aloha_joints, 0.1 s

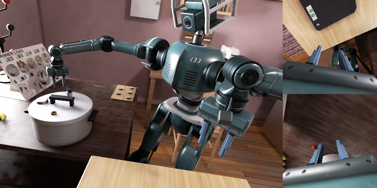R joints 88 74 -97 63 94 -83 91, 442 -594 122, -1 1 -100, -98 20 1, 38. L joints 118 65 -101 112 -74 99 -132, 396 298 286, 0 0 -100, 0 -100 0, 48. Torso joints 401. Base. Camera 807 380 588, -68 -59 -44, -69 71 12
[2.059, 1.140, -1.764, 1.962, -1.283, 1.726, -2.312, 0.43, 1.544, 1.284, -1.699, 1.096, 1.646, -1.444, 1.581, 0.34, 0.401, 0.000, 0.000, 0.000]

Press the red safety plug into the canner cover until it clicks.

[2.059, 1.139, -1.765, 1.962, -1.283, 1.726, -2.312, 0.43, 1.448, 1.234, -1.694, 0.873, 1.697, -1.368, 1.734, 0.34, 0.401, 0.000, 0.000, 0.000]
